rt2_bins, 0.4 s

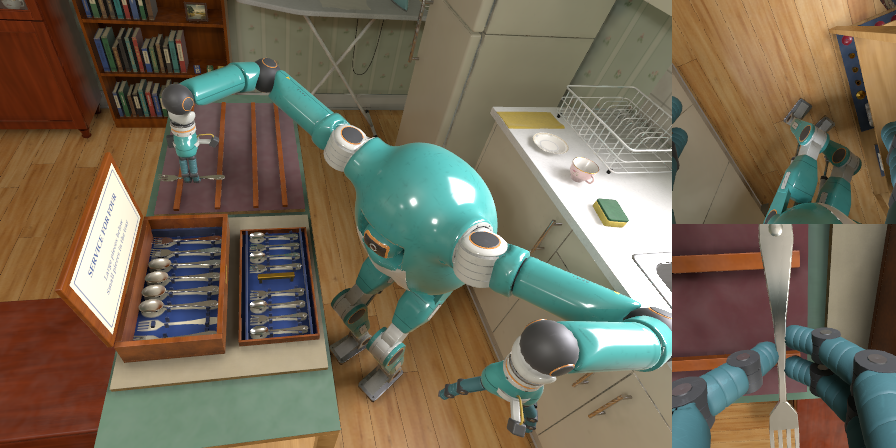R 446 -461 126, 2 4 -100, 50 87 5, 2, tips 0 -12 145, 12 7 146, -12 6 146. L 319 440 186, -1 0 -100, 57 -82 -1, 126, tips 0 75 145, 12 -74 147, -12 -74 147. Base. Camera 747 426 914, -48 -48 -73, -77 63 10

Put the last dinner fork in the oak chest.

0 168 195 129 125 129 128 255 128 128 128 128 128 128 128 128 128 128 128 128 128 128 128 0 128 128 128 128 128 128 128 128 128 128 128 128
